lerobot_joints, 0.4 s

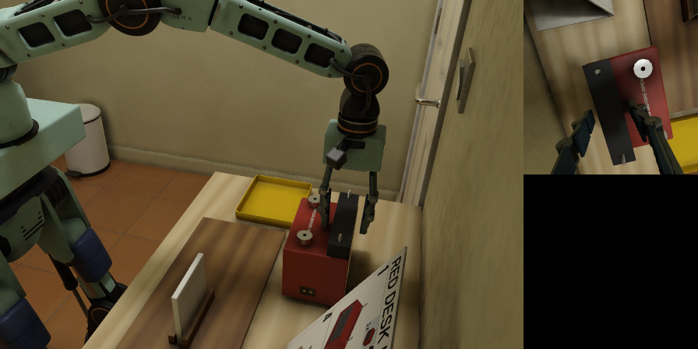R joints 0 65 15 49 -14 68 -79, 700 75 147, 0 0 -100, -100 -2 0, 58. Torso joints 427. Base. Camera 745 -616 660, -24 81 -53, 96 29 0
{"j1.pos": -0.4, "j2.pos": 64.6, "j3.pos": 14.8, "j4.pos": 48.7, "j5.pos": -14.4, "j6.pos": 68.2, "j7.pos": -78.7, "grip.pos": 42, "t1.pos": 427.4, "forward.pos": 0.0, "left.pos": 0.0, "turn_left.pos": 0.0}

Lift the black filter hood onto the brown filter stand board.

{"j1.pos": -0.4, "j2.pos": 64.5, "j3.pos": 14.8, "j4.pos": 48.7, "j5.pos": -14.4, "j6.pos": 68.2, "j7.pos": -78.7, "grip.pos": 13, "t1.pos": 427.4, "forward.pos": -0.1, "left.pos": -0.1, "turn_left.pos": 0.0}
